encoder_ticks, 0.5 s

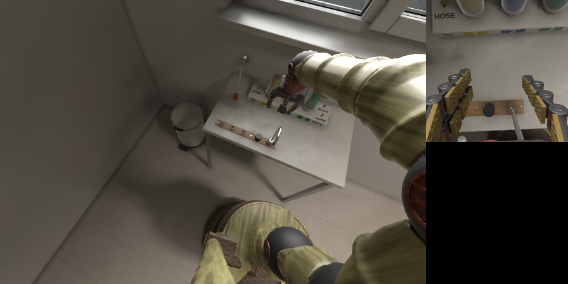R joints -12 -11 32 105 -10 37 28, 545 83 911, 32 -4 -95, -14 -99 0, 72. Torso joints 34. Base. Camera 33 211 1504, 41 13 -90, 31 -95 0
1906,1919,2409,3241,1929,2475,2365,72,34,0,0,2048

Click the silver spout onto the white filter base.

1866,1703,2510,3449,1728,2309,2591,72,34,0,0,2048
